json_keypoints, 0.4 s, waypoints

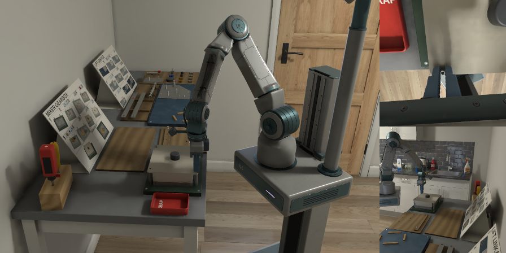R 373 -61 96, -1 0 -100, -43 -90 0, 8. Base. Camera 902 1014 842, -38 -82 -44, -91 42 1
{"arm": {"points": [373.9, -60.9, 216.5, 379.1, -48.4, 96.5, 367.2, -73.7, 96.5]}, "base": [0.0, 0.0, 0.000]}

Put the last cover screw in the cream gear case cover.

{"arm": {"points": [373.9, -60.9, 219.3, 382.4, -41.6, 99.3, 364.1, -80.5, 99.4]}}
